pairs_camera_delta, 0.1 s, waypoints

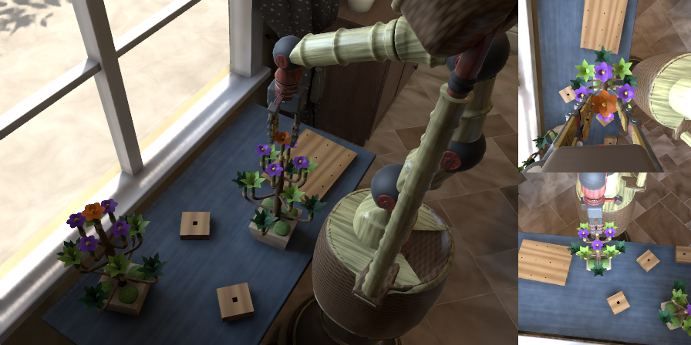R 68 -100 1308, -2 66 75, 91 32 -26, 45. Base. Camera 1390, 3 -66 -75

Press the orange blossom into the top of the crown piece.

position x=+0 y=+8 z=+9 rotation rx=-0.1 ry=-0.1 rz=+0.1 grip=-10 | base forward=+1 left=+0 turn_left=+0.0
